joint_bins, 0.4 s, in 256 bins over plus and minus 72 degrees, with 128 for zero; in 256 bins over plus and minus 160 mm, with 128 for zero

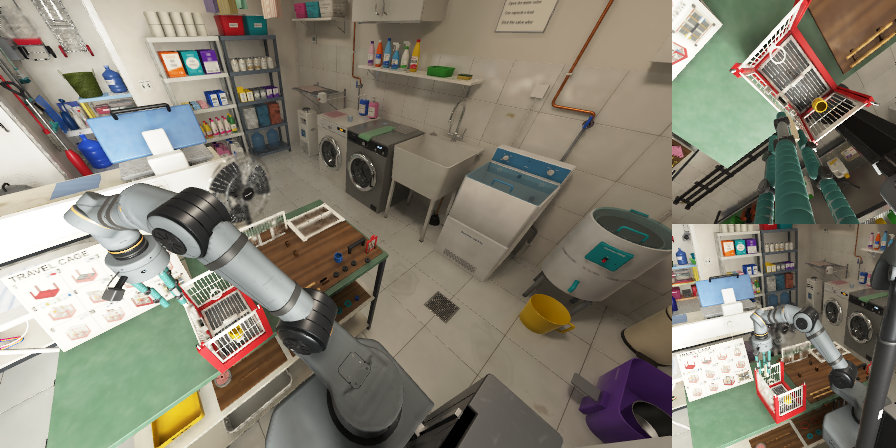R joints -10 -26 31 77 -25 86 7, 549 263 279, 0 0 -100, 6 -100 0, 35. Torso joints 846. Base. Camera 6 116 848, 59 -47 -66, -62 -78 0

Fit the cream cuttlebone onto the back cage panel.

129 126 129 134 131 120 132 0 128 128 128 128
